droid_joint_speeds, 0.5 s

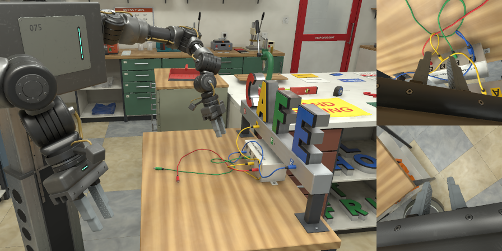R joints 86 45 -91 113 -72 -23 140, 558 -258 253, 39 10 -91, 26 -97 0, 28. L joints 58 73 -80 115 -55 -30 121, 460 445 151, 38 0 -92, 1 100 1, 28. Torso joints 916. Base. Camera 950 -560 637, -50 78 -38, 84 54 0

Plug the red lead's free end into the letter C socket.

[0.00, 0.00, 0.00, 0.00, 0.00, 0.00, 0.00, 0.74, -0.29, -0.16, -0.15, 0.21, 0.38, 0.03, -1.24, 0.74, 0.000, 0.000, 0.000, 0.000]
